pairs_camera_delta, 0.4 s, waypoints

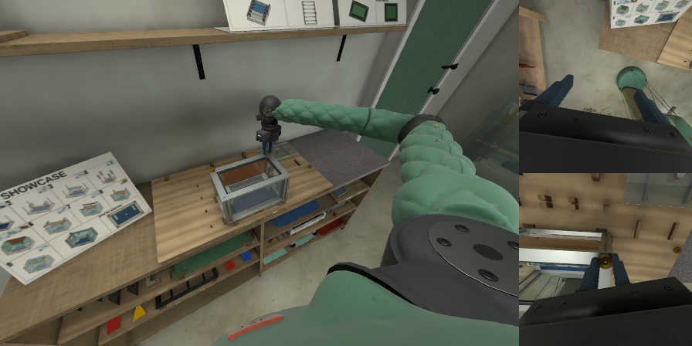R 40 -103 814, -1 72 69, 72 -47 50, 23. L -733 49 94, 0 72 69, 89 -31 33, 110. Base. Head -27 43. Camera 1537, 0 -72 -69

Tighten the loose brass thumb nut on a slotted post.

R: position x=+0 y=+1 z=-1 rotation rx=-0.6 ry=+23.0 rz=+21.8 grip=-23 | L: position x=+1 y=+0 z=-1 rotation rx=+0.0 ry=-0.1 rz=+0.0 | base forward=+0 left=+0 turn_left=+0.0 | head pan=+0.1 tilt=+0.0
